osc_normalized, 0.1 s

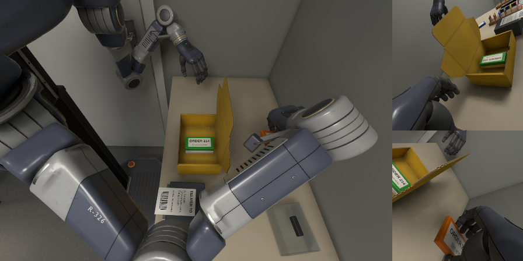R 582 -113 234, 34 3 -94, -9 100 0, 50, tips 15 14 124, 21 81 125, 4 78 125, -12 74 122, -28 76 109. L 347 252 153, 12 -12 -99, -69 70 -17, 72, tips 15 -3 125, 21 -90 126, 4 -91 126, -12 -91 121, -28 -92 108. Base. Camera 344 -372 615, 3 60 -80, 100 -1 3

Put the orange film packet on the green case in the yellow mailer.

[-0.085, 0.038, 0.112, 0.000, 0.000, 0.000, 0.26, 0.000, 0.000, 0.000, 0.000, 0.000, 0.000, 0.000, 0.000, 0.000, 0.000, 0.000, 0.000, 0.000, 0.000, 0.000, 0.000, 0.000, 0.000, 0.000, 0.000, 0.000, -0.51, 0.000, 0.000, 0.000, 0.000, 0.000, 0.000, 0.000, 0.000, 0.000, 0.000, 0.000, 0.000, 0.000, 0.000, 0.000, 0.000, 0.000, 0.000]
